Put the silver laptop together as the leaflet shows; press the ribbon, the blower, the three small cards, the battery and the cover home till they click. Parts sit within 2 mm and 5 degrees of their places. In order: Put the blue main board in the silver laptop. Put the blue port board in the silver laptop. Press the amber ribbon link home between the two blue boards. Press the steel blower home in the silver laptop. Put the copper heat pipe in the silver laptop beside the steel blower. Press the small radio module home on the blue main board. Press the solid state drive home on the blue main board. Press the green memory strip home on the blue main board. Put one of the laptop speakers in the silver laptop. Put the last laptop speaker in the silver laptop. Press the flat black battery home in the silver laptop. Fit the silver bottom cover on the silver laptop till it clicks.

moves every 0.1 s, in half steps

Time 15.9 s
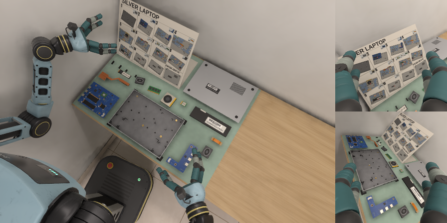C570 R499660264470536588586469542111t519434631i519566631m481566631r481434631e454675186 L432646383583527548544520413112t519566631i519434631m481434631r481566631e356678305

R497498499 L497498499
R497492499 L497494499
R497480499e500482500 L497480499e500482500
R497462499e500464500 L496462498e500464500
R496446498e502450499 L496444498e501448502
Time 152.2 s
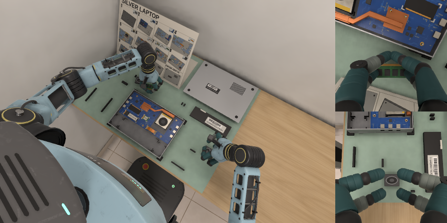C570 R529699284458586528556500583016t519484609i519516609m481516609r481484609e535663194 L466713357496598480402500520000t519506630i519494631m481469631r481532631e404648330

L480498480500426500500
L478500481500422500500
L480500480500420500500
L480500480500420500500e449508480
L479498478500420500500e448508479
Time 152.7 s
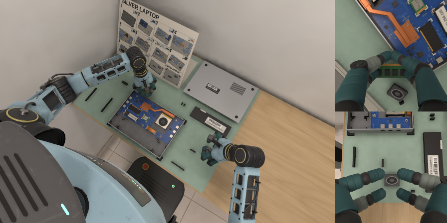C570 R529699284458586528556500583016t519484609i519516609m481516609r481484609e535663194 L462713353507598481407500462000t519506630i519494631m481469631r481532631e393651326

L479498478500420500500
L479500478500420500500
L480500480500420500500
L480500480500420500500
L480500477500420500500
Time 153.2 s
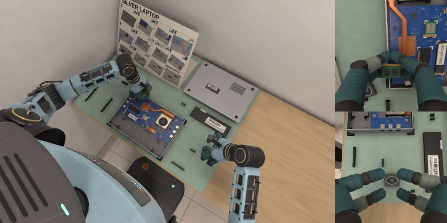C570 R529699284458586528556500583016t519484609i519516609m481516609r481484609e535663194 L458713349517598489445500416000t519506630i519494631m481469631r481532631e383653320

L480500477500422500500
L479500478500422500500
L481500479500420500500
L481498479500420500500
L481498479500420500500
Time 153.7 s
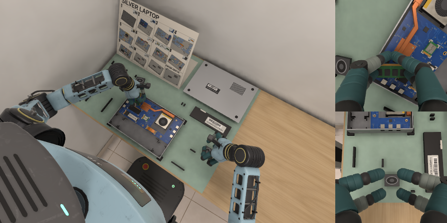C570 R529699284458586528556500583016t519484609i519516609m481516609r481484609e535663194 L454713345520598500502500400000t519506630i519494631m481469631r481532631e375655312

L481500479500420500500
L481500479501420502500
L483500478501420502500
L481502479501420502500
L483512478500424500500
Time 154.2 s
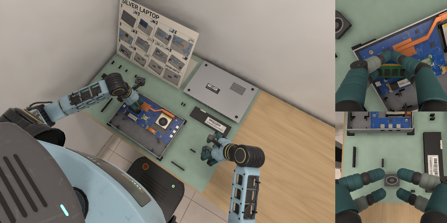C570 R529699284458586528556500583016t519484609i519516609m481516609r481484609e535663194 L450713341516598512558500419000t519506630i519494631m481469631r481532631e373659302

L483522480500428500500
L487528484500444500500
L491528489501460502500
L496520493501478502500
hold
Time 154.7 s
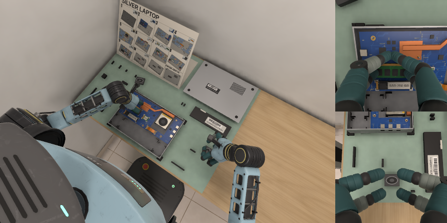C570 R529699283458586528556500583016t519484609i519516609m481516609r481484609e535663194 L448718339511598516582500443000t519506630i519494631m481469631r481532631e375663294

L499502498500498500500
hold
hold
L499498498
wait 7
L498498497502498499500
L497498495503498498500
L497500495
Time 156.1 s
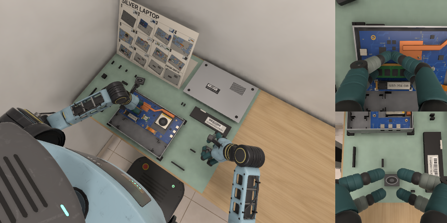C570 R529699284458586528556500583016t519484609i519516609m481516609r481484609e535663194 L448718339511598517583500444000t519506630i519494631m481469631r481532631e374663293

L498504497
L499506498502500499500
L499508498
L499508498
L499508498
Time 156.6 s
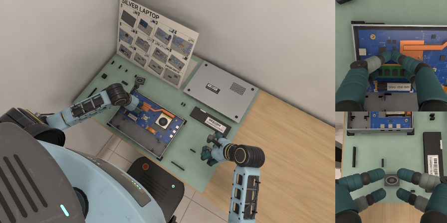C570 R529699284458586528556500583016t519484609i519516609m481516609r481484609e535663194 L448719338512598518583500444000t519506630i519494631m481469631r481532631e374663292

L499508498
L499508498
L499508498
L499508498r500488498
hold
hold
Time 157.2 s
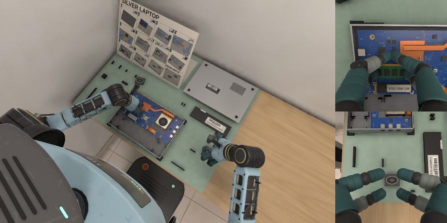C570 R529699283458586528556500583016t519484609i519516609m481516609r481484609e535663195 L448720338512598518583500444000t519506630i519494631m481468631r481531631e374663292

L497502499
L497498499
hold
L499498498
hold
hold
L499498498
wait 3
Lt500495498i500510495m500511498r500489498
Lt500508500i500495499m500505499r500495499
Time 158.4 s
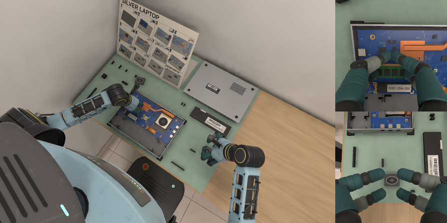C570 R529699284458586528556500583016t519484609i519516609m481516609r481484609e535663194 L448720339512598518583500444000t519506630i519494631m481469631r481532631e374663292

Lt500522502i500477501m500497500r500502500
Lt500527501i500469500m500494500r500505500
Lt500524500m500493500r500506500
Lm500495500
Lm500498500
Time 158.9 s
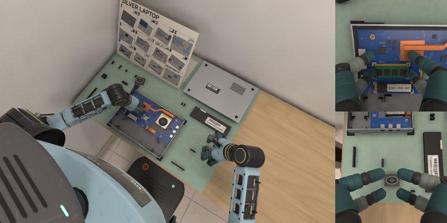C570 R529699283458586528556500583016t519484609i519516609m481516609r481484609e535663194 L448720339512598518583500444055t519536631i519465631m481463631r481537631e374663292

Lr500501500
L499496498i500499500
L499494498
L499484498
L499470498e495494510
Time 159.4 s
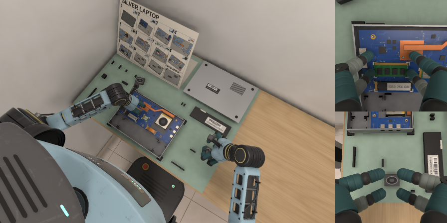C570 R529699284458586528556500583016t519484609i519516609m481516609r481484609e535663194 L448718338512598518583500444058t519537631i519463631m481463631r481537631e374663292

L499458498
L499456498
L499464498
hold
hold
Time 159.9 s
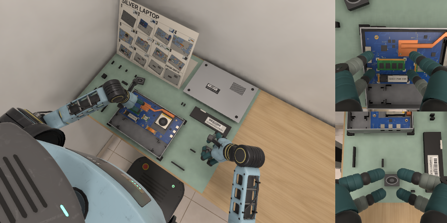C570 R529699283458586528556500583016t519484609i519516609m481516609r481484609e535663194 L448711338512598518583500444058t519537631i519463631m481463631r481537631e373662294

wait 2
L500498504
L508490528508496497500e516508499
L519476574516490492500e542522495
L526460621526480488500e576536489
L523448657531472485500e610544486
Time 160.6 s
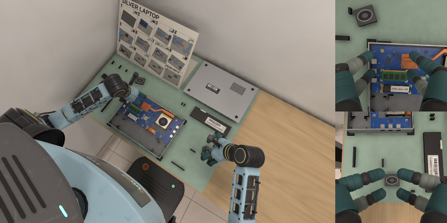C570 R529699283458586528556500583016t519484609i519516609m481516609r481484609e535663194 L450708349514596526586501449058t519537631i519463631m481463631r481537631e379665294

L509450665530466488500e634542483
L497464647524466489500e647532481
L489486609513470494500e646520479
L491504568505476497500e630506480
L496514534500484500500e599498484
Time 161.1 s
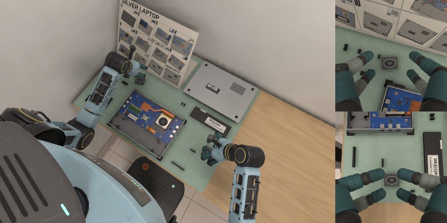C570 R529699284458587528556500583016t519484609i519516609m481516609r481484609e535663194 L451702378514590541595500469058t519537631i519463631m481463631r481537631e408671291

L500512514498490501500e560496490
Le528498496
hold
hold
hold
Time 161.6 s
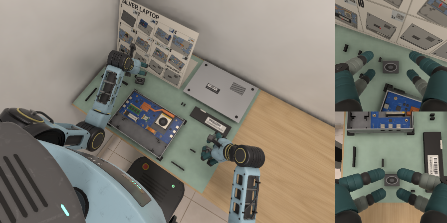C570 R529699283458586528556500583016t519484609i519516609m481516609r481484609e535663194 L451703380512591541596500473058t519537631i519463631m481463631r481537631e416671289

hold
L499506498t500495500i500505500m500505500r500495500
L498514497
L498530497t500495500i500505500m500505500r500495500
L498542497t500495500i500505500m500505500r500495500
L499548498t500497500i500505500m500505500r500495500
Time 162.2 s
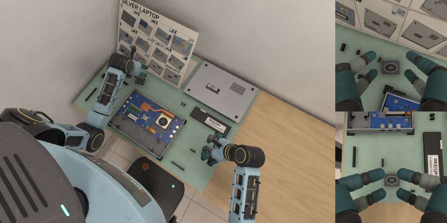C570 R529699283458586528556500583016t519484609i519516609m481516609r481484609e535663194 L451707380511591541596500473048t519532631i519468631m481467631r481533631e415671288

L499548498t500490498i500515497m500515497r500485497
L499548498t500496499i500506499m500506499r500494499
L498546497t500501500i500498500m500499500r500501500
L496538498t500504501
L496526498i500495501m500495501r500505501
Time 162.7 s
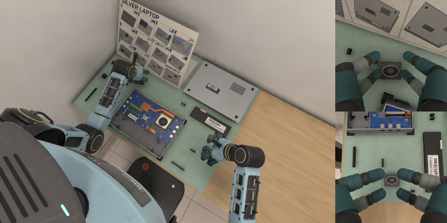C570 R529699283458586528556500583016t519484609i519516609m481516609r481484609e535663194 L451718380511591540596500473038t519528631i519473630m481474630r481526630e415671287

L499518498
L499512498
hold
hold
hold
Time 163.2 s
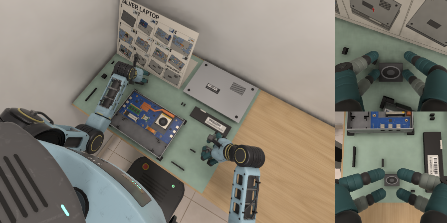C570 R529699283458586528556500583016t519484609i519516609m481516609r481484609e535663194 L451721380511591541596500473041t519529631i519471631m481471631r481529631e415671287

hold
Lt500495500i500504500m500505500r500495500
hold
Li500504500
Lt500496500i500504500m500505500r500495500
Lt500496500i500504500m500505500
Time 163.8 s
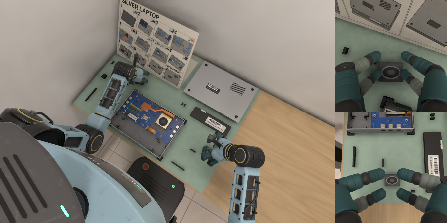C570 R529699283458586528556500583016t519484609i519516609m481516609r481484609e535663194 L451721380511591541596500473030t519523631i519476631m481476631r481524631e415671287

Lt500496500i500504500m500505500r500495500
Lt500496500i500504500m500505500r500495500
Lt500496500i500504500m500500501r500500501
Lt500496500i500504500m500500499r500501500
Lt500496500i500504500m500500499r500500499
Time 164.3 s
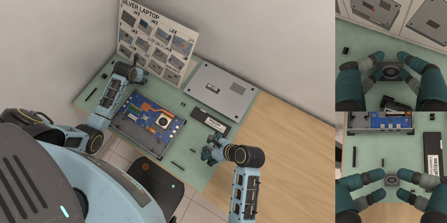C570 R529699283458586528556500583016t519484609i519516609m481516609r481484609e535663194 L451721380511591541596500473018t519517631i519482631m481477631r481522631e415671287

Lt500496500i500504500
Lt500496500i500504500
Lt500496500i500499500m500499500r500501500
Lt500496500
Lt500496500
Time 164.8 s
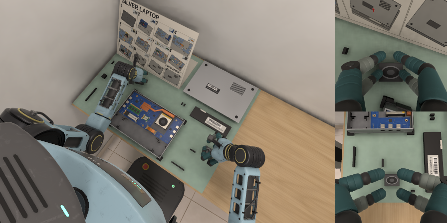C570 R529699283458586528556500583016t519484609i519516609m481516609r481484609e535663194 L451721380511591541596500473011t519511631i519483631m481477631r481522631e415671287

Lt500496500
Lt500496500
Lt500496500
Lt500498499i500504499m500503499r500497499
Lt500495498i500511497m500510498r500490498
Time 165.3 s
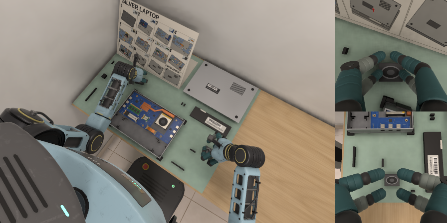C570 R529699283458586528556500583016t519484609i519516609m481516609r481484609e535663194 L451721380511591541596500473005t519505630i519484630m481477630r481522630e415671287

Lt500491495i500517494m500518495r500483495
Lt500490495i500517493m500521493r500480493
hold
Lt500493496r500479493
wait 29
L498498501
L498492501
L497480499
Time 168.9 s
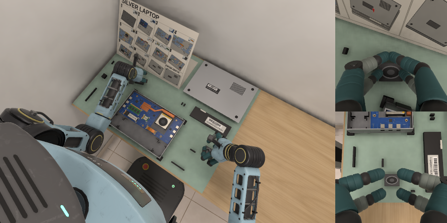C570 R529699283458586528556500583016t519484609i519516609m481516609r481484609e535663194 L451720380511591540596500473000t519502629i519491629m481477631r481522631e415671287

L499466498
L499456498
L499454498
L500462500
L500476500
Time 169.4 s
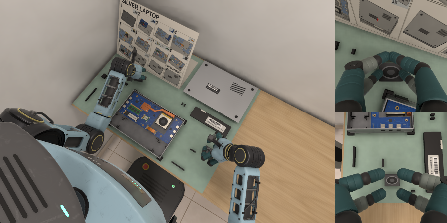C570 R529699283458586528556500583016t519484609i519516609m481516609r481484609e535663194 L451712380512591541596500473000t519502629i519491629m481477631r481522631e416671287

hold
hold
hold
hold
L499498498
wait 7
L492498488500510500500
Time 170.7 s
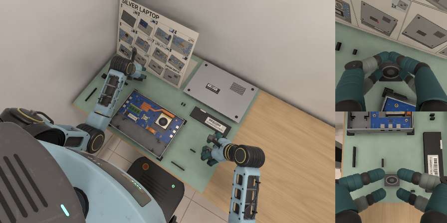C570 R529699283458586528556500583016t519484609i519516609m481516609r481484609e535663194 L451711380512591541596500473000t519502629i519491629m481477631r481522631e416671287

L488498474500522500500
L477500450501542502500e444508472
L468500432499560503500
L463500417499574503500
L461500411498582501500
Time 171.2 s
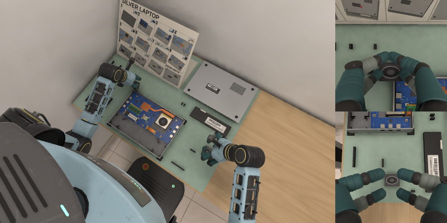C570 R529699283458586528556500583016t519484609i519516609m481516609r481484609e535663194 L446711368524591534579502439000t519502629i519491629m481477631r481522631e404672281

L460500409498584501500
L460500409497586502500
L462500408497586502500
L461500406497586502500
L461500406497586502500
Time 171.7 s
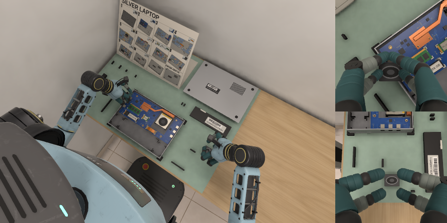C570 R529699284458586528556500583016t519484609i519516609m481516609r481484609e535663194 L438711347537592513528502404000t519502629i519491629m481477631r481522631e383669274

L461500406497584502500
L462500408497584502500
L462502408497584502500
L463510410497584502500
L466522415497580502500
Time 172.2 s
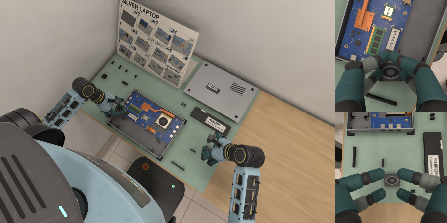C570 R529699284458586528556500583016t519484609i519516609m481516609r481484609e535663195 L430712327536593489467501406000t519502629i519491629m481477631r481522631e367661271

L473530432497564502500
L480530451498544501500
L489522472498524501500
hold
hold
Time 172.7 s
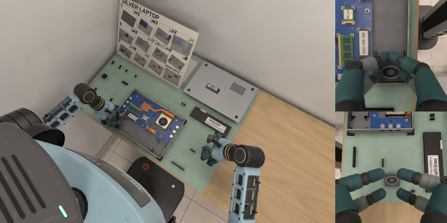C570 R529699284458586528556500583016t519484609i519516609m481516609r481484609e535663195 L427717319531593479444500417000t519502629i519491629m481477631r481522631e362657272

L499500498
hold
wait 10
L497500499495502492500
L496500500491504487500
L496502500491504487500
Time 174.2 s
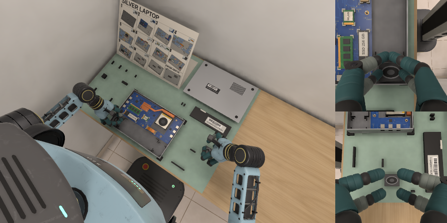C570 R529699283458586528556500583016t519484609i519516609m481516609r481484609e535663195 L427717319535591476443500418000t519502629i519491629m481477631r481522631e362656272

L496504500
L497506499498500497500
L499506498
L497504499
hold
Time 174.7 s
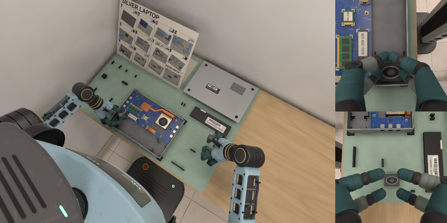C570 R529699284458586528556500583016t519484609i519516609m481516609r481484609e535663195 L426718319537589474442500418000t519502629i519491629m481477631r481522631e362657273

L499502498505500504500
L501504497507500507500
L501504497509500511500
L501504497508500512500
hold
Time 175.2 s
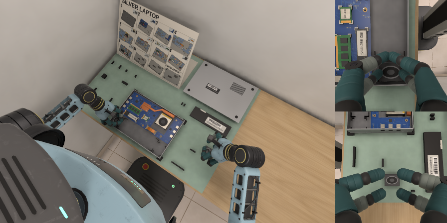C570 R529699283458586528556500583016t519484609i519516609m481516609r481484609e535663195 L427718319531593478442500418000t519502629i519491629m481477631r481522631e362657272

hold
L500502500
hold
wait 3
L499498498
L499496498
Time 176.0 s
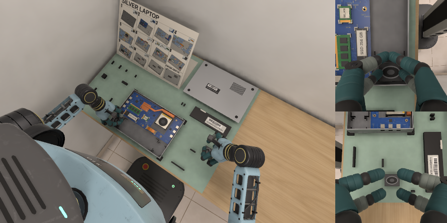C570 R529699283458586528556500583016t519484609i519516609m481516609r481484609e535663195 L427718319530593479443500418000t519502629i519491629m481477631r481522631e362657273

L499492498
L499490498
hold
hold
hold
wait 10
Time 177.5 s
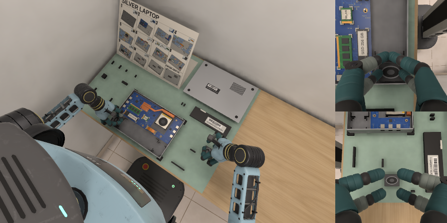C570 R529699284458586528556500583016t519484609i519516609m481516609r481484609e535663195 L427717319530593479443500418000t519502629i519491629m481477631r481522631e362656272

L498498501496500493500
L497498502492500488500
L497500502494500487500
L497504499
L499506498
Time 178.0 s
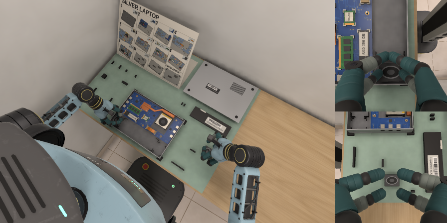C570 R529699284458586528556500583016t519484609i519516609m481516609r481484609e535663195 L427717319536590476442501418000t519502629i519491629m481477631r481522631e362656272

L499506498
L497504499
hold
L497502499503500505500
L500502500505500508500
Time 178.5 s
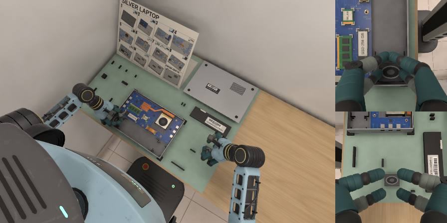C570 R529699283458586528556500583016t519484609i519516609m481516609r481484609e535663195 L427718319535591476443501418000t519502629i519491629m481477631r481522631e362656272

L502504499508500512500
L501504497507500510500
L501504497504500507500
hold
hold
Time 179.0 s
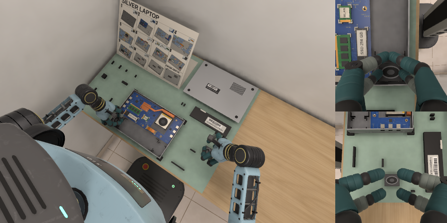C570 R529699283458586528556500583016t519484609i519516609m481516609r481484609e535663195 L427718319530593479443500418000t519502629i519491629m481477631r481522631e362657273

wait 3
L497500499
L499496498
L499492498
L499490498
hold
hold
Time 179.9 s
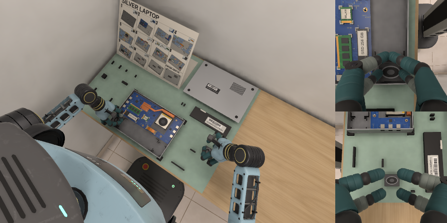C570 R529699284458586528556500583016t519484609i519516609m481516609r481484609e535663195 L427717319530593479443500418000t519502629i519491629m481477631r481522631e362656272

hold
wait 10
L498498501497500495500
L497498502492500488500
L497500502492500488500
L497504499
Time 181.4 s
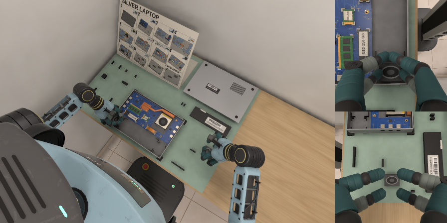C570 R529699284458586528556500583016t519484609i519516609m481516609r481484609e535663195 L427717319534591476443500418000t519502629i519491629m481477631r481522631e361656273

L497504499
L497506499
hold
hold
L497502499503502505500
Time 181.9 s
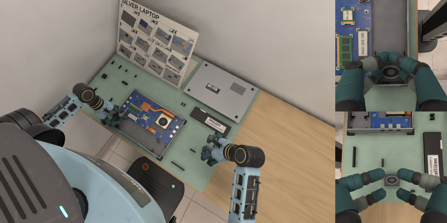C570 R529699283458586528556500583016t519484609i519516609m481516609r481484609e535663195 L427718319535590476443500418000t519502629i519491629m481477631r481522631e362656272

L499502498505500508500
L501502497508500512500
L502502499508500512500
hold
L500502500
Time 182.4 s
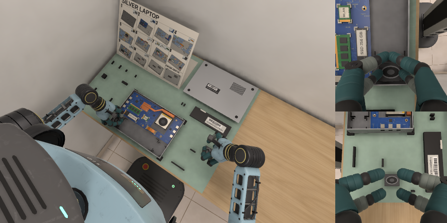C570 R529699283458586528556500583016t519484609i519516609m481516609r481484609e535663195 L427718319528594480442500418000t519502629i519491629m481477631r481522631e362657273

hold
L497502499502500499500
hold
hold
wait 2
L497498499
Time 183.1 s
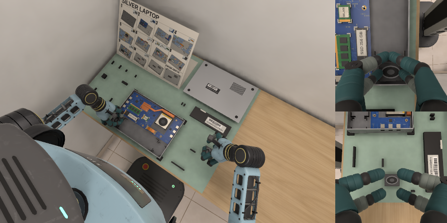C570 R529699283458586528556500583016t519484609i519516609m481516609r481484609e535663195 L427719319528594480442500418000t519502629i519491629m481477631r481522631e362656273

L499496498
L499492498
L499490498
hold
hold
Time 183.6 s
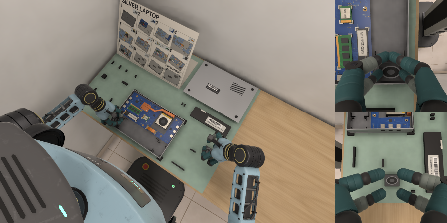C570 R529699284458586528556500583016t519484609i519516609m481516609r481484609e535663195 L427717319529594480442501418000t519502629i519491629m481477631r481522631e361656273

hold
L500498500
hold
hold
hold
L499500498
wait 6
L497498499494500494500
L497498499491500489500
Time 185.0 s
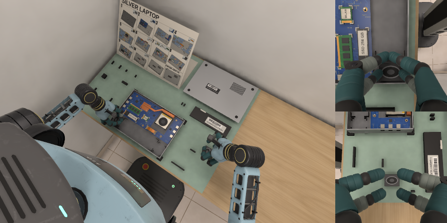C570 R529699283458586528556500583016t519484609i519516609m481516609r481484609e535663195 L427717319529593480442500418000t519502629i519491629m481477631r481522631e361656273

L496500500492500488500
L497504499496500493500
L497506499
L499506498
hold
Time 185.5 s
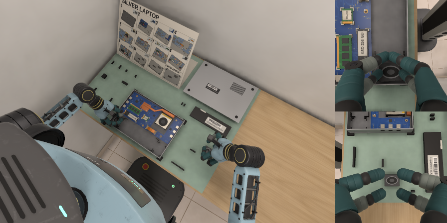C570 R529699284458586528556500583016t519484609i519516609m481516609r481484609e535663195 L426718319534591476442500418000t519502629i519491629m481477631r481522631e361656273

L497502499
L497502499503500505500
L500502500505500508500
L502504499509500511500
L501504497509500511500
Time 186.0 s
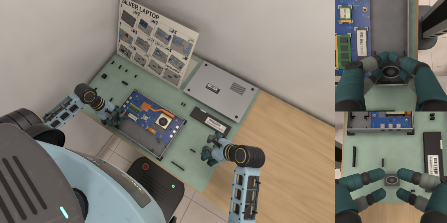C570 R529699283458586528556500583016t519484609i519516609m481516609r481484609e535663195 L427718319530593478442500418000t519502629i519491629m481477631r481522631e362656273

L501502497
hold
hold
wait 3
L499498498
L499496498
